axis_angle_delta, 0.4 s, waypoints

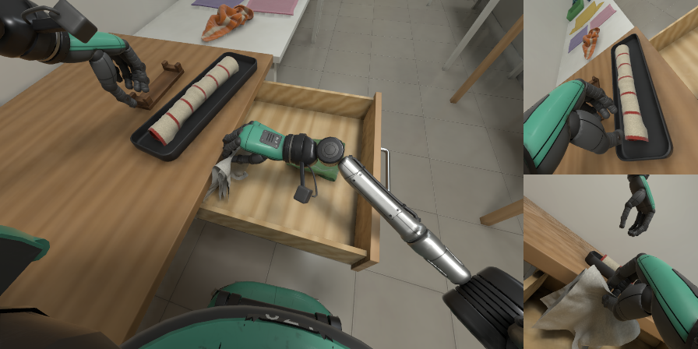R 420 156 868, 7 68 -73, 7 72 69, 0, tips 15 42 123, 20 57 126, 3 55 125, -13 51 122, -28 52 109. L 436 332 1010, 8 -1 -100, -100 0 -8, 26, tips 15 -26 124, 21 -68 125, 4 -67 125, -13 -68 122, -28 -70 109. Base. Head 11 49. Camera 138 16 1260, 53 13 -84, 20 -98 -3

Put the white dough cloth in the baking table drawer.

right position: 1.9 -0.1 -1.7; rotation: 0.96 0.28 -0.03 0.4; thumb: 0.3 1.9 -0.8; index: 0.0 -1.5 -0.6; middle: 0.1 -0.6 -0.3; ring: 0.0 0.0 0.0; little: 0.0 0.1 0.0
left gripper: 2.6; thumb: 0.0 0.1 0.0; index: 0.0 -0.1 0.0; middle: 0.0 0.0 0.0; ring: 0.0 0.0 0.1; little: 0.0 0.0 0.0
base: 0.0 0.0 0.0
